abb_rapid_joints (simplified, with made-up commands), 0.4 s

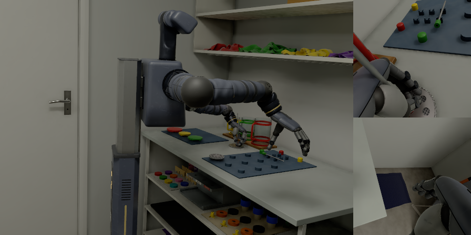R joints 69 101 -68 133 -120 73 -111, 399 -440 240, 0 0 -100, 87 -50 0, 96, tips 15 -12 123, 21 106 124, 4 106 125, -13 107 122, -28 104 102. L joints 49 39 -22 30 84 -78 -60, 593 434 22, -19 -28 -94, -82 57 -1, 0, tips 17 -40 123, 24 -53 125, 6 -48 121, -10 -41 61, -21 -40 55. Torso joints 721. Base. Camera -263 -1557 565, 23 96 -19, 97 -22 5
T_ROB_R: MoveAbsJ [68.6,101.0,-67.7,133.2,-120.3,72.6,-111.4], v10, fine, tool0;
T_ROB_R: g_MoveTo 96.0;
T_ROB_R: Set_thumb [15.0,-12.0,123.1];
T_ROB_R: Set_index [21.1,105.6,124.2];
T_ROB_R: Set_middle [4.0,106.3,125.3];
T_ROB_R: Set_ring [-12.5,106.7,121.6];
T_ROB_R: Set_little [-28.1,104.4,102.2];
T_ROB_L: MoveAbsJ [49.3,38.7,-21.5,29.9,84.2,-78.2,-59.9], v10, fine, tool0;
T_ROB_L: g_MoveTo 0.0;
T_ROB_L: Set_thumb [16.8,-40.4,123.3];
T_ROB_L: Set_index [23.6,-53.2,125.5];
T_ROB_L: Set_middle [5.6,-48.3,121.2];
T_ROB_L: Set_ring [-10.2,-40.9,60.8];
T_ROB_L: Set_little [-21.4,-39.8,55.1];
Set_torso [721.0];
Set_base [0.0,0.0,0.0];

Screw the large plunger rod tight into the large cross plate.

T_ROB_R: MoveAbsJ [68.6,100.9,-67.7,133.1,-120.2,72.7,-111.4], v10, fine, tool0;
T_ROB_L: MoveAbsJ [49.0,39.0,-21.7,31.0,83.9,-78.4,-59.0], v20, fine, tool0;
T_ROB_L: g_MoveTo 34.2;
T_ROB_L: Set_thumb [14.9,-20.6,124.1];
T_ROB_L: Set_index [23.5,-71.6,125.3];
T_ROB_L: Set_middle [6.1,-72.7,125.2];
T_ROB_L: Set_ring [-10.2,-40.9,64.2];
T_ROB_L: Set_little [-21.4,-39.8,58.1];
Set_base [0.0,0.1,0.0];
